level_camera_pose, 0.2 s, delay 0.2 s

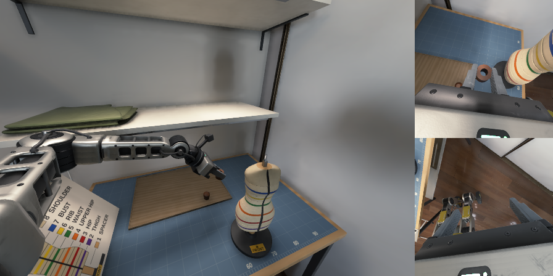R 414 245 -32, 0 100 0, 88 0 -47, 110. L 50 346 442, 68 69 25, 34 1 -94, 29. Base. Head 28 24. Camera 1306, 0 41 91, 100 0 0
R603561242500600500588500453110 L513587361568569525534501406029 B500500500 E500500

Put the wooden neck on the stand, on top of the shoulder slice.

L517563352568570524534500406019 E500501
